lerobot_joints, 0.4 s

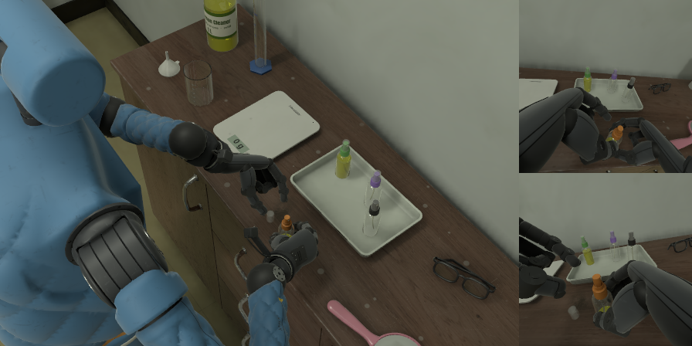R joints 17 58 -56 124 -3 -34 116, 417 -154 50, 18 72 -68, 97 -24 0, 26, tips 17 25 123, 25 67 125, 6 68 125, -14 43 57. L joints 37 7 -65 118 6 -86 103, 400 -118 138, 1 -66 -75, -96 -21 17, 20, tips 16 -22 123, 26 -74 126, 6 -44 75, -13 -41 66. Torso joints 383. Camera -58 -780 1273, 34 51 -79, 82 -57 -2
{"right_j1.pos": 17.3, "right_j2.pos": 58.3, "right_j3.pos": -55.8, "right_j4.pos": 124.0, "right_j5.pos": -3.1, "right_j6.pos": -34.0, "right_j7.pos": 116.1, "right_grip.pos": 27, "right_thumb_x.pos": 16.8, "right_thumb_y.pos": 24.7, "right_thumb_z.pos": 123.2, "right_index_x.pos": 25.3, "right_index_y.pos": 66.8, "right_index_z.pos": 124.6, "right_middle_x.pos": 5.6, "right_middle_y.pos": 68.1, "right_middle_z.pos": 124.6, "right_ring_x.pos": -13.6, "right_ring_y.pos": 42.9, "right_ring_z.pos": 56.6, "left_j1.pos": 36.7, "left_j2.pos": 7.1, "left_j3.pos": -64.6, "left_j4.pos": 117.5, "left_j5.pos": 6.1, "left_j6.pos": -86.4, "left_j7.pos": 103.2, "left_grip.pos": 21, "left_thumb_x.pos": 16.5, "left_thumb_y.pos": -22.3, "left_thumb_z.pos": 123.2, "left_index_x.pos": 26.0, "left_index_y.pos": -74.5, "left_index_z.pos": 125.5, "left_middle_x.pos": 5.6, "left_middle_y.pos": -43.7, "left_middle_z.pos": 74.7, "left_ring_x.pos": -13.1, "left_ring_y.pos": -40.6, "left_ring_z.pos": 66.4, "t1.pos": 382.5}

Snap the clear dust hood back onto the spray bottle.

{"right_j1.pos": 17.2, "right_j2.pos": 58.3, "right_j3.pos": -55.7, "right_j4.pos": 124.1, "right_j5.pos": -3.2, "right_j6.pos": -33.9, "right_j7.pos": 116.1, "right_grip.pos": 12, "right_thumb_x.pos": 19.6, "right_thumb_y.pos": 50.9, "right_thumb_z.pos": 114.4, "right_index_x.pos": 24.3, "right_index_y.pos": 52.9, "right_index_z.pos": 120.6, "right_middle_x.pos": 5.6, "right_middle_y.pos": 54.7, "right_middle_z.pos": 119.4, "right_ring_x.pos": -13.5, "right_ring_y.pos": 43.0, "right_ring_z.pos": 56.6, "left_j1.pos": 33.6, "left_j2.pos": 17.4, "left_j3.pos": -62.1, "left_j4.pos": 117.6, "left_j5.pos": 9.0, "left_j6.pos": -76.1, "left_j7.pos": 101.0, "left_grip.pos": 19, "left_thumb_x.pos": 16.6, "left_thumb_y.pos": -22.2, "left_thumb_z.pos": 123.3, "left_index_x.pos": 25.1, "left_index_y.pos": -70.3, "left_index_z.pos": 124.8, "left_middle_x.pos": 5.6, "left_middle_y.pos": -43.4, "left_middle_z.pos": 74.7, "left_ring_x.pos": -13.3, "left_ring_y.pos": -40.6, "left_ring_z.pos": 66.5, "t1.pos": 382.1}
